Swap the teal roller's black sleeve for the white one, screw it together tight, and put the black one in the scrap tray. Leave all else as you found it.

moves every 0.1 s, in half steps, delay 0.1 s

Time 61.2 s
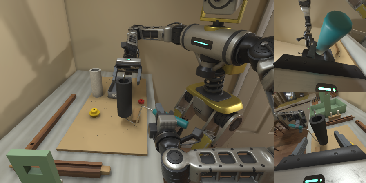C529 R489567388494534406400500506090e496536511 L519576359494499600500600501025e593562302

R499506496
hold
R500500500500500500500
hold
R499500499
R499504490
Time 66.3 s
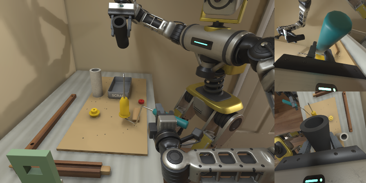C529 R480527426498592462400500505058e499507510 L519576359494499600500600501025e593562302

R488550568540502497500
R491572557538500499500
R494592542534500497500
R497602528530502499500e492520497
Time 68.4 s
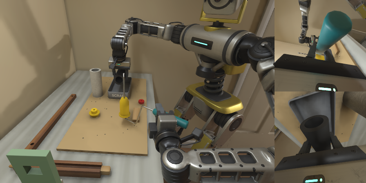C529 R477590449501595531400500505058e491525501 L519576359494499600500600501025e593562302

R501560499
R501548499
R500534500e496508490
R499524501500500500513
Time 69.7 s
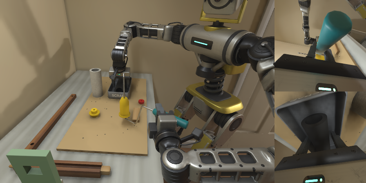C529 R477598449501595531400500504071e490526500 L519576359494499600500600501025e593562302

R489404497501490501500
R480398494504480501500
R472398488506474503500
R465404484506470503500e500444477
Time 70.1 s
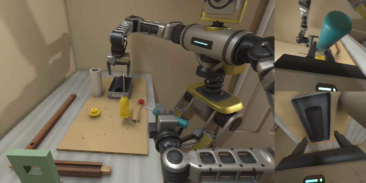C529 R473576448496594533400498491091e491518500 L519576359494499600500600501025e593562302

R458424480507466504500e500438469
R451448476510464504500e497448460 L500498500
R445470470510464504500e495462455
R442484467510466504500e492478455
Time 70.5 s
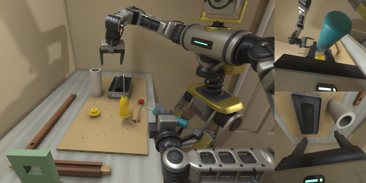C529 R463564442484592536406497465091e490507492 L519575359494499600500600501025e593562302

R441492466510466504500e490490456
R442496467511464503500
R446502471511466503500
R455508477508470503500
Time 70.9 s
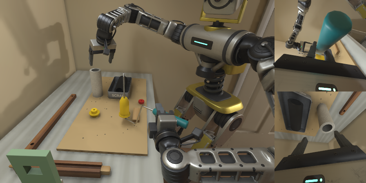C529 R450563435472588538419499442091e488505482 L519576359494499600500600501025e593562302

R470518487506480503500
R484524498503488503500
R494516503
hold
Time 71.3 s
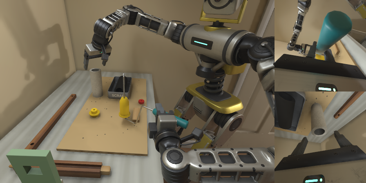C529 R446566434467587537426500433091e487507481 L519576359494499600500600501025e593562302

hold
hold
R499508501
R497518503
R494534508
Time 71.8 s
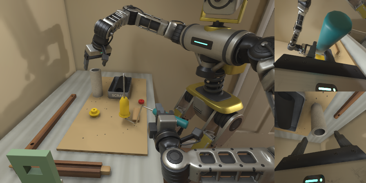C529 R446568434467587537425500433091e487508481 L519576359494499600500600501025e593562302

R493546510
R493550510
R493546507
R494534506
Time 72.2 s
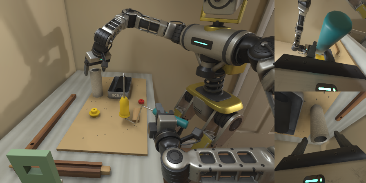C529 R444577436467587537425500433091e486513482 L519576359494499600500600501025e593562302

R497522503
R499510501
hold
hold
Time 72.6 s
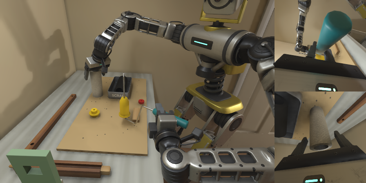C529 R443581437467587537425500433091e486514482 L519576359494499600500600501025e593562302

R501500501500500500461
hold
hold
hold
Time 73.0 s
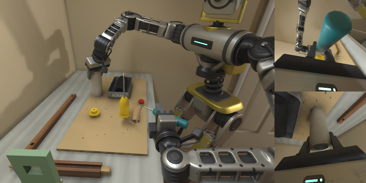C529 R444581437467587537425500433057e486514482 L519576359494499600500600501025e593562302

hold
R500500500500500500494
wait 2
R501486499
R501468499
R500442500
R500420500
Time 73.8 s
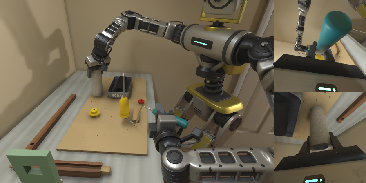C529 R444577437467587537425500433057e486511482 L519576359494499600500600501025e593562302

R503404494500494500500
R507398487500488500500e516450499
R514402475501480499500
R520412463501472499500
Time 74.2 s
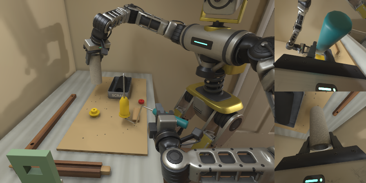C529 R445556435464587535430500429057e490502483 L519576359494499600500600501025e593562302

R526434458500468500500
R527452456500464500500
R527462454500462500500
R527466454500462500500
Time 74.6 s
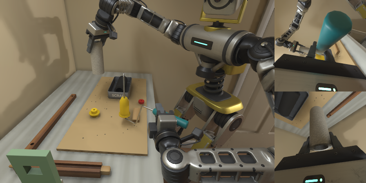C529 R450542425457587525451500413057e492496481 L519575359494499600500600501025e593562302

R527468454500464500500
R527468454500464500500
R529468452500464500500
R529468452499464499500
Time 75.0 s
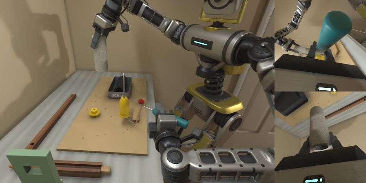C529 R456535415452587512477500403057e493493479 L519576359494499600500600501025e593562302

R530468454499464499500
R530468454500462500500
R530468454500462500500
R530468454500464500500
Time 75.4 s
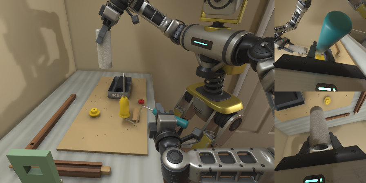C529 R463528404451587498506500400057e494491476 L519576359494499600500600501025e593562302

R531468452500464500500e507484484
R534468447499464499500
R543474435499470499500
R553484423500476500500
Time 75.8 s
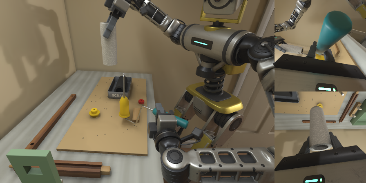C529 R471520393454587484532500405057e495488470 L519575359494499600500600501025e593562302

R556494420
R551500427500496500500
R537504447
R523502469
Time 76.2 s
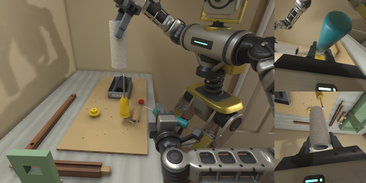C529 R482519376455587481540501408057e498486456 L519576359494499600500600501025e593562302

R510500487
hold
hold
R500512500
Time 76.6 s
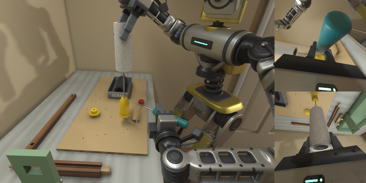C529 R484520374455587481540500408057e499485455 L519576359494499600500600501025e593562302

R500526500
R500550500
R500572500
R500588500e483526503
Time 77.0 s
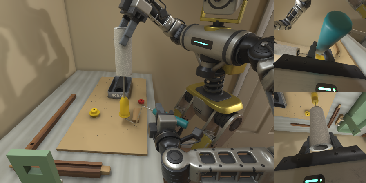C529 R484528374455587481540500408057e496489455 L519576359494499600500600501025e593562302

R500592500
R503582500
R503568500
R503556500
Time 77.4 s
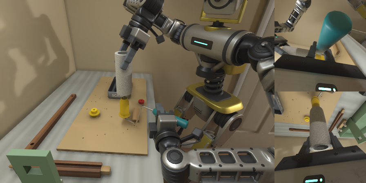C529 R484547373455587481540500408057e493495454 L519576359494499600500600501025e593562302

R501550501
R500550500
R501554499
R501552499
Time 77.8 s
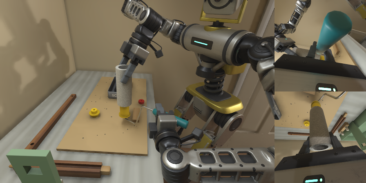C529 R484558374455587481540500408057e491501453 L519576359494499600500600501025e593562302

R501546501
R501534501
R500524500
R501512499
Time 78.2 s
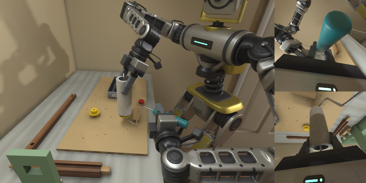C529 R485567374455587481540500408057e490504452 L519576359494499600500600501025e593562302

hold
hold
R500500500500500500523
hold
